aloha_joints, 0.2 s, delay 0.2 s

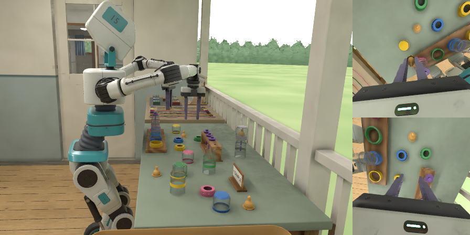R joints 108 27 -99 84 -73 91 -24, 501 -124 164, -1 0 -100, 99 -16 -1, 54. L joints 116 36 -103 104 110 -87 33, 433 143 171, 1 0 -100, -54 -84 0, 24. Torso joints 327. Base. Camera 24 -1574 493, 25 94 -21, 97 -25 2
[2.022, 0.627, -1.806, 1.818, 1.923, -1.520, 0.573, 0.19, 1.891, 0.470, -1.736, 1.473, -1.272, 1.586, -0.427, 0.42, 0.327, 0.000, 0.000, 0.000]

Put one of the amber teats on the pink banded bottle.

[2.119, 0.700, -1.756, 2.069, 2.023, -1.534, 0.755, 0.17, 1.816, 0.358, -1.754, 1.084, -1.320, 1.596, -0.679, 0.38, 0.326, 0.000, 0.000, 0.000]
